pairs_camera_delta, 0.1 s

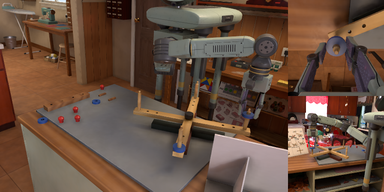R 391 57 882, -4 91 41, -75 -29 59, 39. Base. Camera 556, 4 -91 -41

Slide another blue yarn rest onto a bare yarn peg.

position x=-1 y=+18 z=+8 grip=-9 | base forward=+0 left=+0 turn_left=+0.0
